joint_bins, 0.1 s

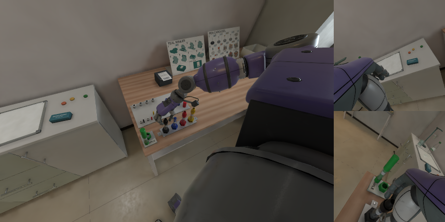R joints 91 86 -106 115 106 -34 -52, 343 -285 102, 0 -1 -100, 44 90 -1, 30, tips 15 24 124, 24 69 125, 6 70 125, -10 40 66. L joints 96 60 -38 117 73 -106 44, 446 265 445, 0 0 -100, -100 0 0, 96, tips 15 12 123, 21 -106 124, 4 -106 125, -13 -107 122. Torso joints 496. Base. Head -45 50. Camera 103 -54 577, 45 -45 -77, -71 -71 0

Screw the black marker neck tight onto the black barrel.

139 117 119 116 143 104 89 80 128 128 128 128 128 128 128 128 128 128 128 128 128 128 128 128 128 128 128 255 128 128 128 128 128 128 128 128 128 128 128 128 128 128 128 128 128 128
